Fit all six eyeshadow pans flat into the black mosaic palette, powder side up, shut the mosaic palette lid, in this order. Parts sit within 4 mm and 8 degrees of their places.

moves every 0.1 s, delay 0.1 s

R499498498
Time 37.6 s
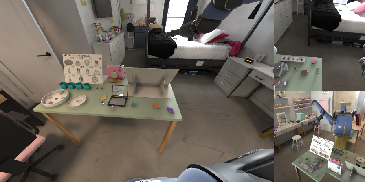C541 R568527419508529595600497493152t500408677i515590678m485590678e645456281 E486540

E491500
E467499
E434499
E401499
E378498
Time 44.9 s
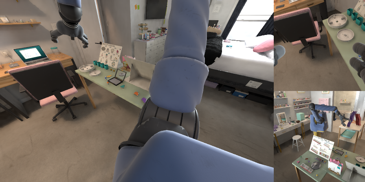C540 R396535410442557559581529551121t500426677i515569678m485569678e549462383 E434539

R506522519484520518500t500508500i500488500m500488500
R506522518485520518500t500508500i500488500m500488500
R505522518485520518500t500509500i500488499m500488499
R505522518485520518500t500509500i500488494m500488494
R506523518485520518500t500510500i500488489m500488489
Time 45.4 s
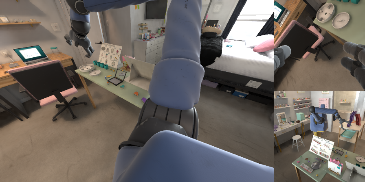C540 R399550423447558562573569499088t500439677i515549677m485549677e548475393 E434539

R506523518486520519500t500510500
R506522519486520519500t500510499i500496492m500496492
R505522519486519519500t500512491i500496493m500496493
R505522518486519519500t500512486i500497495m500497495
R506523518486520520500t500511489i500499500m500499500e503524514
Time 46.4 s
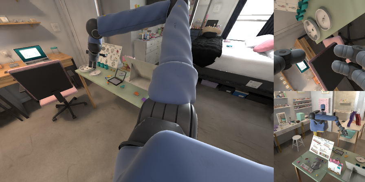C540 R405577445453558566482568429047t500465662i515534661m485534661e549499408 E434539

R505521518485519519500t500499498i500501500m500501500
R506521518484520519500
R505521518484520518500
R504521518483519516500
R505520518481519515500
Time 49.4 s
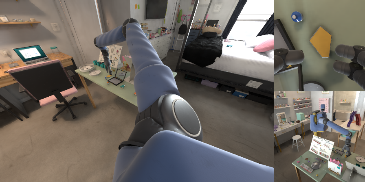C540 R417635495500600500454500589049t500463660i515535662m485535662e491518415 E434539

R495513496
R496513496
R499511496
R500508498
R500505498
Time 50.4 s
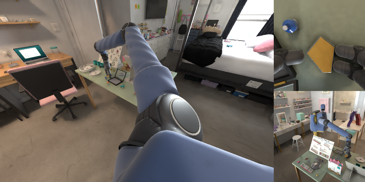C540 R414644493500600500453500589048t500464660i515535661m485535661e490523416 E434539

Ri500489499m500489499
Rt500502499i500493499m500493499
Rt500504497i500499498m500499498
Rt500505496i500498498m500499498
Rt500507496
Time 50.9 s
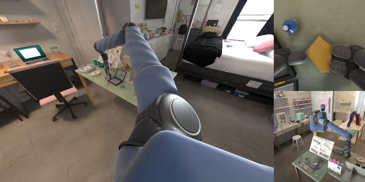C540 R414644493500600500453500589039t500468660i515529661m485529661e490523416 E434539

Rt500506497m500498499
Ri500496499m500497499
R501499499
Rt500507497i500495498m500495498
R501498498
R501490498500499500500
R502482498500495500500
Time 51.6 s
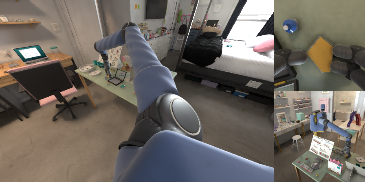C540 R415644493500600500453500588039t500469659i515530660m485530660e490523416 E434539

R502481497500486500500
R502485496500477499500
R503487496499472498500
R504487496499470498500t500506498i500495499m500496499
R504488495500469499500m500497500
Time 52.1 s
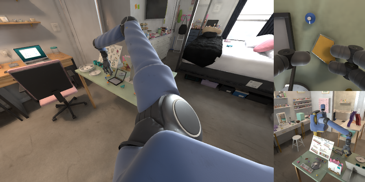C540 R416636492502600500420501560028t500475656i515525658m485525658e489514413 E434539

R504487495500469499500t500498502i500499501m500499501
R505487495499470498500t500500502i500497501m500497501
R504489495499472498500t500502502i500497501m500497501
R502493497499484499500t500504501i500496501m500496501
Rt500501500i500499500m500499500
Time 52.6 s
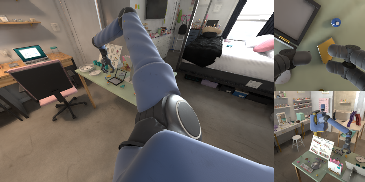C540 R417631490504600500401504515023t500476658i515522660m485522660e488507411 E434539

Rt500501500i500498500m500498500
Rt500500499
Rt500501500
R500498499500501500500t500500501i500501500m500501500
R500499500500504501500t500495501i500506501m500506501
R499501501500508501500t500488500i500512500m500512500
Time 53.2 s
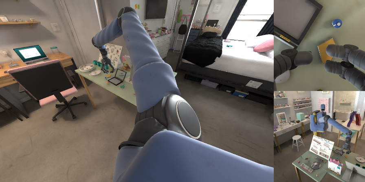C540 R417631491504600500401504515020t500478659i515520660m485520660e488507411 E434539

R498502503501512501500t500487500i500513500m500513500
R496503504501514501500
R497504504501516502500
R497505504501516502500
R498506503501513502500
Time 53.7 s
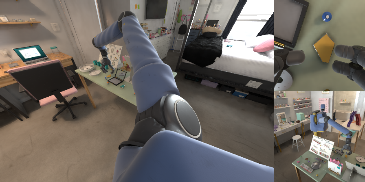C540 R416634493501600500408501540047t500464659i515534660m485534660e488512413 E434539

R498507502501508501500
R500509500
R500509499500501500500
R501509498
R501509498
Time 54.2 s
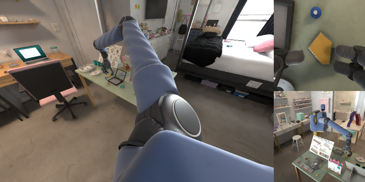C540 R415639494500600500413500550048t500464659i515534660m485534660e487516413 E434539

R501509498
R500507499
R500505499
R500502498
hold
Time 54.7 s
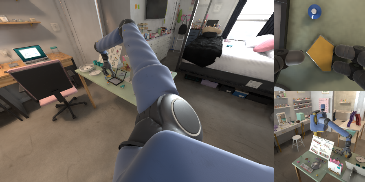C540 R415644494500600500413500550048t500464659i515534660m485534660e487519414 E434539

hold
R501498499t500503500i500497500m500497500
Rt500511500i500488500m500488500
Ri500488500m500488500
Rt500504500i500496500m500493500
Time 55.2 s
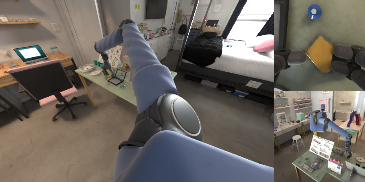C540 R415645494500600500413500550040t500468660i515530661m485530661e487519414 E434539

Rt500504497i500500499m500501499
Rt500507495i500499498m500500498
Rt500508495i500497498m500498498
hold
hold
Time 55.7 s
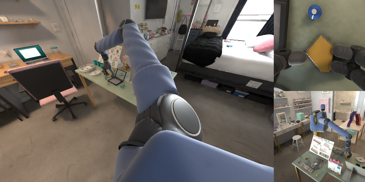C540 R415644495500600500413500550039t500468659i515530660m485530660e487519415 E434539

R501490498500498500500
R502481497500494500500
R503479496500485499500
R504483495500475498500
R503485495499470498500
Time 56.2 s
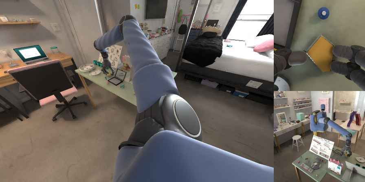C540 R415638494501600500406501534039t500469659i515531660m485530660e488514413 E434539

R504486495499469498500
R505486495499468499500
R505486494499468499500
R505485494499468498500
R506486493499469498500
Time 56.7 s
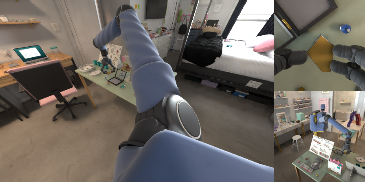C540 R418632491503600500404503473039t500469659i515531660m485530660e485504409 E434539

R507488493499469498500
R508489492498468498500
R508490491498468499500
R508491490498468499500
R509493490498468498500
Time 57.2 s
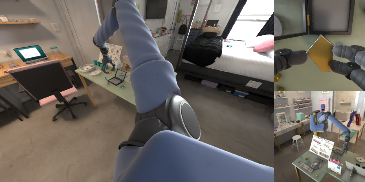C540 R422626487506600500443504418039t500469659i515531660m485530660e483491402 E434539

R509494490498469498500
R510496489497469498500e500497498
R510497489497468499500e507503504
R511499490496468499500e507504504
R510500490497468498500e503503502
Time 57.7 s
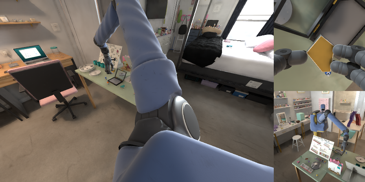C540 R427625482509600500496500400039t500469659i515531660m485530660e485487400 E434539

R509500489497469498500e502504503
R509501489496468498500e503505504
R509504491496468498500e500505503
R508506491496469499500e499506503
R507507491496469499500e500507504
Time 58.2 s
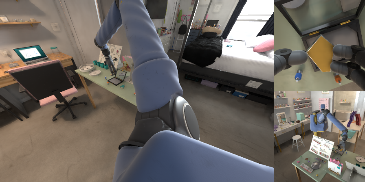C540 R432628478512599500555493417039t500469659i515531660m485530660e489485400 E434539

R507507492496468498500e501510506
R506507492496468498500e497508504
R506509492495469499500e497509504
R506508494495470499500e494507503
R506508495496471499500e494507503
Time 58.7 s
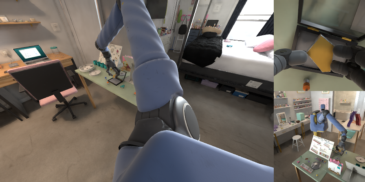C540 R435633474514599499592486464039t500469659i515531660m485530660e491486401 E434539

R504506495497477499500e498509505
R504504495497484499500e497509504
R502501497499491500500e495506502
R501499498500497500500
hold
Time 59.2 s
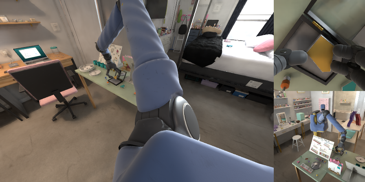C540 R437636472516599500599484497039t500469659i515531660m485530660e490487401 E434539

hold
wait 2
R500497498
R501496498
R501496498
hold
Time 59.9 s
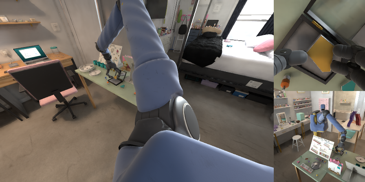C540 R437636472516599500599484497039t500469659i515531660m485530660e490487401 E434539

hold
R497505495500500502500
R494511492500499505500
R496511494
R498508496500500502500
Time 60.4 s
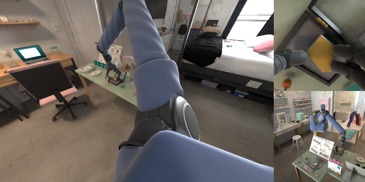C540 R435640470512599499599488497039t500469659i515531660m485530660e493489403 E434539

R499505498
R501503499t500504498i500496498
R501501499t500501499i500499499m500499499
Rt500499500i500501500m500501500
Rt500498500i500502500m500503500
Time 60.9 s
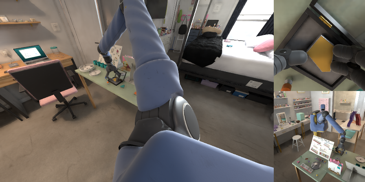C540 R435642470511599499599489497039t500469659i515531660m485530660e493490404 E434539

Rt500496500i500504500m500504500
Ri500502500m500503500
Rt500498500m500501500
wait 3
R501494498
R501491498501502501500
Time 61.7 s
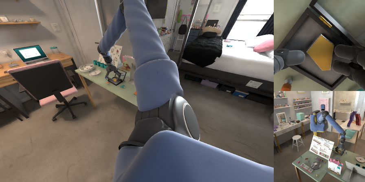C540 R435642470511599499599489497046t500465659i515534660m485534660e494490404 E434539

R500493496501511505500
R500497494501520509500
R501499493503525510500
R500499493504526510500
R499498492504523509500
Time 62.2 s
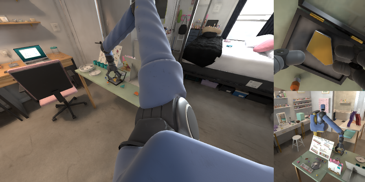C540 R434640468498600502594502466046t500465659i515534660m485534660e515493408 E434539

R499499493503519507500
R499503496502510504500
R500506499
R498504502
R496500504
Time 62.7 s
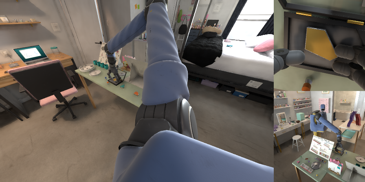C540 R434643467490599507583512446046t500465659i515534660m485534660e523497410 E434539

R496498506
R496498507
R496498506
R495497506
R495497506
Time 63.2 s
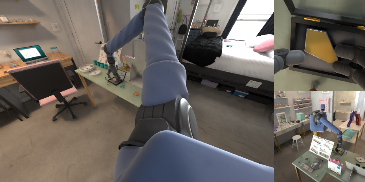C540 R431643470490599506583512446046t500465659i515534660m485534660e519498411 E434539

R496499506
R498499505
R498498503
R499498501
R499498501
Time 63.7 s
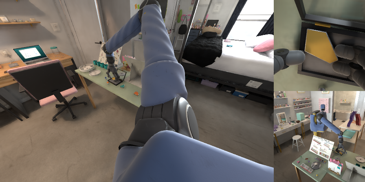C540 R429643474490599507583512446046t500465659i515534660m485534660e516499411 E434539

hold
hold
hold
R501489497500503501500t500499500i500501500m500501500
R503481495500507501500
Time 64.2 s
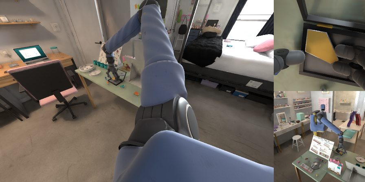C540 R429641474490599507582512445046t500465659i515534660m485534660e517498411 E434539

R506481494499515500500
R506485493497524501500t500499501i500501501m500501501
R507487493496529501500e514511505
R508488492496531501500t500499501i500501501e514512505
R509488490497531501500e513510504
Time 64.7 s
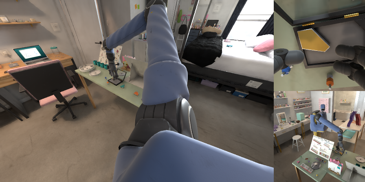C540 R432634471491599506554510417049t500463659i515535661m485535661e524499411 E434539

R509488489497531500500e512509503
R510490489497531500500
R510492489497531500500
R511493489497532500500
R511493488497531501500
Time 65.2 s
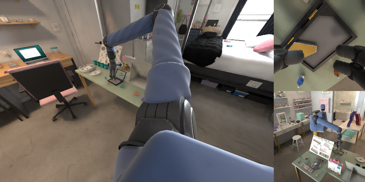C540 R438629466493600506490505401050t500463660i515535661m485535661e536504412 E434539

R511495488497531501500
R511496488497531500500
R511497487497531500500
R512497487497531500500
R512498488497531500500
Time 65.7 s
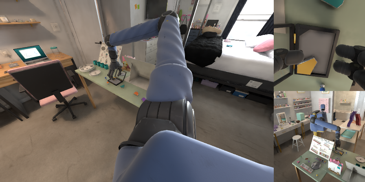C540 R443628460494600504440500420050t500463660i515535661m485535661e544510413 E434539

R511498488498531500500e506501499
R511499487498532499500e504494497
R512498487498532499500e504491496
R512500488498531500500e507499498
R511500488498531500500e507499498
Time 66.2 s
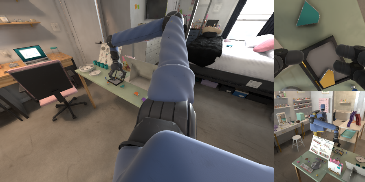C540 R449628454496600503405497470050t500463660i515535661m485535661e550511412 E434539

R512501488498531500500e505496497
R512501488498531500500e507500498
R511502488499531500500e505498498
R511503488499532499500e505500499
R511503488499531499500e508506500
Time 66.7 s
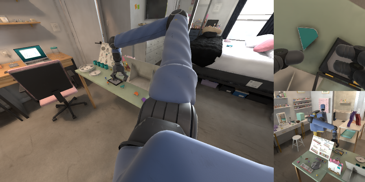C540 R455630448498600502405497530050t500463660i515535661m485535661e555509410 E434539

R510505489499531500500e504499498
R510505490499530500500e503498498
R509504490499528499500e507508501
R508504491499523500500e507514503
R506502494499516500500
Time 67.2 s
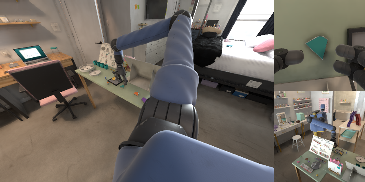C540 R461633443499600501436499577050t500463660i515535661m485535661e559510409 E434539

R503500496500508500500
hold
hold
hold
R501504499500500499500t500501499i500499499m500499499
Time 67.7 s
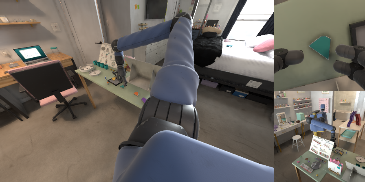C540 R462634441499600501445499584050t500463660i515535661m485535661e561512410 E434539

R501511498
R500514497500499499500
R500514498
R500512498
R501508498
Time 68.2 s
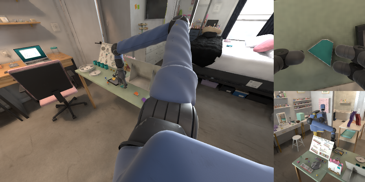C540 R462642441501600500444500583048t500464659i515535660m485534660e558515411 E434539

R501505499
R500503499
hold
hold
Rt500503500i500496500m500496500
Rt500511500i500488500m500488500
